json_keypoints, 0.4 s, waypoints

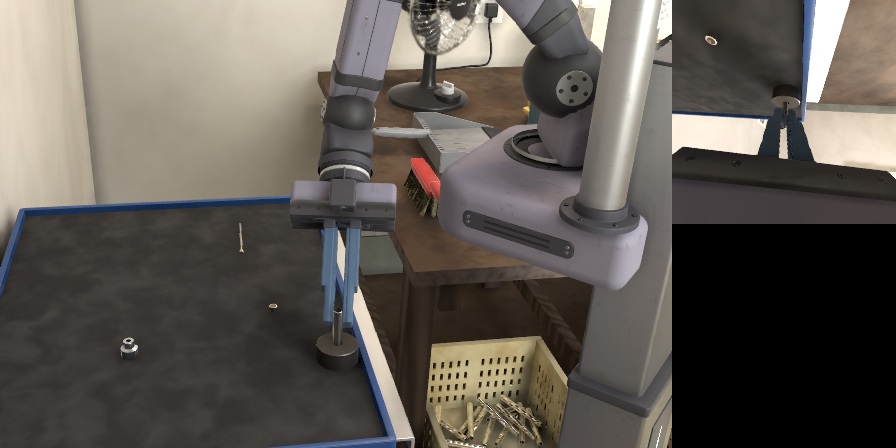R 165 343 54, -42 65 -64, -84 -54 2, 10. Camera -334 1076 634, 51 -73 -46, -81 -58 3
{"arm": {"points": [215.5, 265.8, 130.7, 177.5, 351.5, 54.2, 152.0, 335.3, 54.7]}}

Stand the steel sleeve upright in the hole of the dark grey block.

{"arm": {"points": [215.3, 265.8, 123.3, 173.2, 348.8, 46.8, 156.2, 338.0, 47.1]}}
